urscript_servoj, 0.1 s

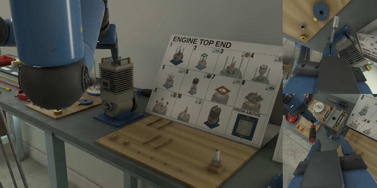R joints -38 -4 119 1 -73 0, 447 73 224, 52 42 -74, 62 -78 -1, 65. L joints 15 15 84 22 -104 28, 519 247 122, 1 -38 -93, 62 -73 30, 6. Torso joints 798. Base. Camera -175 -603 415, 72 61 -31, 65 -76 0
servoj([-0.6596, -0.0659, 2.0739, 0.0128, -1.2734, -0.0079]) # right
rq_move(79) # right
servoj([0.2583, 0.2698, 1.4635, 0.3889, -1.8126, 0.4885]) # left
rq_move(239) # left
set_torso([0.798])
set_base([0.000, 0.000, 0.0000])

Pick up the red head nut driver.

servoj([-0.6598, -0.0667, 2.0749, 0.0121, -1.2738, -0.0075]) # right
servoj([0.3359, 0.2327, 1.5808, 0.5580, -1.8373, 0.7868]) # left
rq_move(255) # left
set_base([0.000, 0.000, -0.0002])
